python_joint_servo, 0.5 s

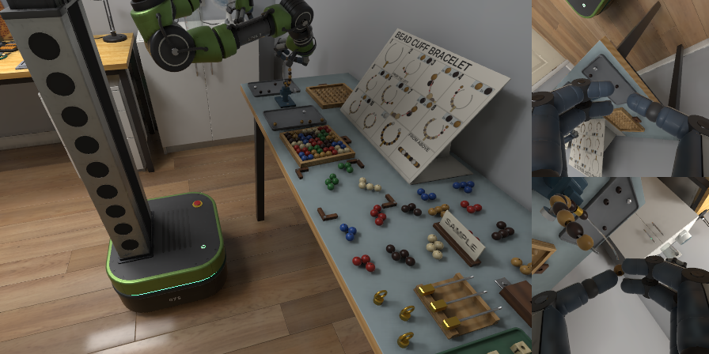R joints -12 8 95 21 -70 -123, 540 24 962, -10 80 -59, -82 28 51, 3, tips 0 -11 129, 12 10 131, -12 7 130. L joints 29 3 109 12 -88 -155, 474 343 961, 0 -50 -87, 71 61 -35, 13, tips 0 15 130, 12 -15 131, -12 -14 131. Torso joints 716. Base. Camera 190 -990 1308, 20 75 -63, 97 -26 0
right.servo_j([-0.201, 0.135, 1.661, 0.363, -1.222, -2.149])
right.gripper.move(0.003)
right.move_thumb(0.000, -0.011, 0.129)
right.move_index(0.012, 0.010, 0.131)
right.move_middle(-0.012, 0.007, 0.130)
left.servo_j([0.506, 0.058, 1.901, 0.212, -1.535, -2.697])
left.gripper.move(0.013)
left.move_thumb(0.000, 0.015, 0.130)
left.move_index(0.012, -0.015, 0.131)
left.move_middle(-0.012, -0.014, 0.131)
torso.move(0.716)
base.move(0.000, 0.000, 0.000)

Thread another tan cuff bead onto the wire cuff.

right.servo_j([-0.211, 0.133, 1.648, 0.361, -1.203, -2.144])
right.gripper.move(0.001)
right.move_index(0.012, 0.008, 0.131)
left.gripper.move(0.012)
